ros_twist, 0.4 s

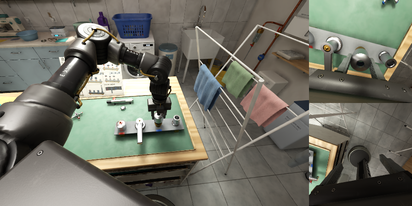R 340 -300 325, 0 0 -100, -42 -91 0, 110. L 496 181 130, 0 0 -100, 52 -85 0, 51. Base. Camera 123 34 650, 63 29 -72, 42 -91 0

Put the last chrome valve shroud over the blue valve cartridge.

right_twist: {linear: {x: 0.000, y: 0.000, z: 0.000}, angular: {x: 0.00, y: 0.00, z: 0.00}}
right_gripper: {position: 0.110}
left_twist: {linear: {x: -0.001, y: 0.000, z: -0.025}, angular: {x: 0.00, y: 0.00, z: 0.00}}
left_gripper: {position: 0.041}
cmd_vel: {linear: {x: 0.000, y: 0.000}, angular: {z: 0.000}}
